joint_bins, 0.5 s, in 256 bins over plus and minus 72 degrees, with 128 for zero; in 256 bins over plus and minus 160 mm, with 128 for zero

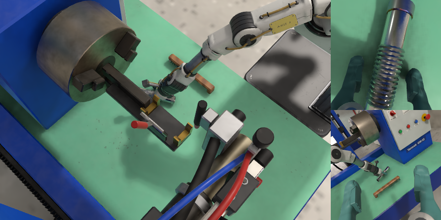R joints 100 95 62 145 -4 18 76, 345 -62 416, 41 91 -7, 89 -41 -18, 72. L joints 49 109 -9 38 -101 -18 -91, 416 579 20, 45 22 -87, 45 -89 1, 58. Torso joints 437. Camera -41 1028 1304, 27 -31 -91, -73 -68 1

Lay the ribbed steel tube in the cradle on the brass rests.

128 128 128 128 128 128 128 255 128 127 128 129 128 128 127 78 128
